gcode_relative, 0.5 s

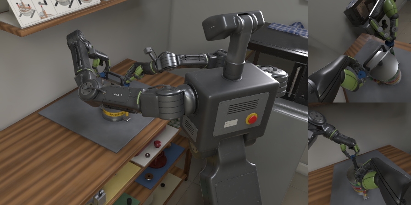R 434 243 234, 2 72 -70, 100 -2 1, 0, tips 16 41 124, 24 50 125, 6 48 123, -10 42 61, -21 41 55. L 565 329 214, 0 0 -100, -30 95 0, 16, tips 17 -31 123, 24 -64 125, 6 -61 124, -11 -43 56, -22 -41 51. Base. Camera -716 611 933, 76 -33 -56, -37 -93 5

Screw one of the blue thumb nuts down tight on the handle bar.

T1 G91 G1 X0.0 Y0.0 Z0.0 A0.0 B0.0 C0.0 S0.5
T2 G91 G1 X0.0 Y-0.9 Z0.0 A-0.1 B0.0 C-7.3 S1.5
T2 M100 (thumb) -1.1 0.0 -1.0
